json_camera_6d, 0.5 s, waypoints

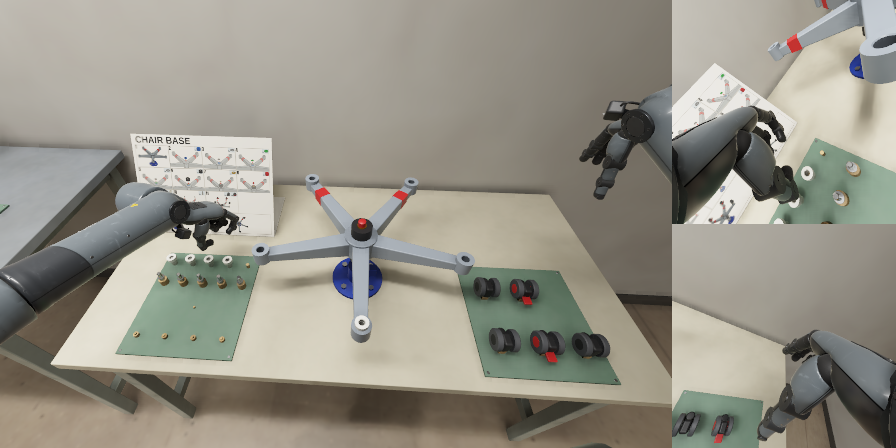R 490 -95 567, 1 70 72, 41 -66 63, 96, tips 17 -13 122, 29 106 123, 6 107 125, -18 107 121. L -298 36 773, 0 69 72, -54 61 -58, 21, tips 17 -20 108, 26 -72 109, 6 -44 75, -13 -41 66. Base. Head -10 46. Camera 711, 0 -70 -72
{"right": {"position": [0.490, -0.095, 0.567], "rotation": [-0.911, -0.291, 0.291, 0.412, -0.656, 0.632], "gripper": 0.096, "thumb": [0.017, -0.013, 0.122], "index": [0.029, 0.106, 0.123], "middle": [0.006, 0.107, 0.125], "ring": [-0.018, 0.107, 0.121]}, "left": {"position": [-0.298, 0.036, 0.773], "rotation": [0.843, 0.385, -0.376, -0.538, 0.608, -0.584], "gripper": 0.021, "thumb": [0.017, -0.020, 0.108], "index": [0.026, -0.072, 0.109], "middle": [0.006, -0.044, 0.075], "ring": [-0.013, -0.041, 0.066]}, "base": [0.000, 0.000, 0.000], "head": [-0.176, 0.801]}

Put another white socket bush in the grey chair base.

{"right": {"position": [0.490, -0.095, 0.566], "rotation": [-0.912, -0.290, 0.290, 0.410, -0.657, 0.633], "gripper": 0.096, "thumb": [0.017, -0.013, 0.122], "index": [0.029, 0.106, 0.124], "middle": [0.006, 0.107, 0.125], "ring": [-0.018, 0.107, 0.121]}, "left": {"position": [-0.309, 0.089, 0.841], "rotation": [0.906, 0.309, -0.291, -0.424, 0.657, -0.623], "gripper": 0.022, "thumb": [0.017, -0.020, 0.108], "index": [0.027, -0.072, 0.109], "middle": [0.006, -0.044, 0.075], "ring": [-0.013, -0.041, 0.066]}, "base": [0.000, 0.000, 0.000], "head": [-0.179, 0.801]}
